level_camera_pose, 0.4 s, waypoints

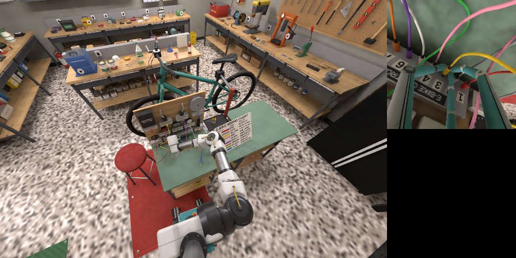R -214 1124 669, -15 87 47, -92 6 -39, 5, tips 0 -20 198, 3 0 199, -5 1 200. Base. Camera 1166, -1 80 59, 100 1 0
R447781417485587547408506461005t500500500i500500500m500500500 B500500500

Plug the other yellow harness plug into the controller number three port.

R446781420483584551409506459020t500515496i477488489m524488488
